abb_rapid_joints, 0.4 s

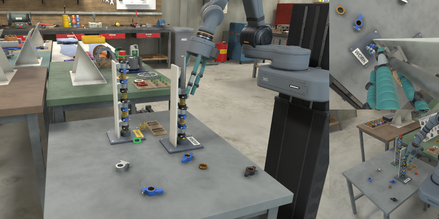R joints 75 -73 11 139 2 12 -101, 439 -158 237, 34 0 -94, 94 2 34, 50. Torso joints 764. Base. Camera 1031 709 529, -47 -82 -34, -87 49 1
MoveAbsJ [75.1,-73.2,10.7,138.8,1.8,12.0,-100.8], vmax, fine, tool0;
g_MoveTo 50.0;
Set_torso [763.8];
Set_base [0.0,0.0,0.0];

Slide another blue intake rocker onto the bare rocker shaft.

MoveAbsJ [69.8,-71.2,3.7,139.7,-9.6,27.9,-91.7], vmax, fine, tool0;
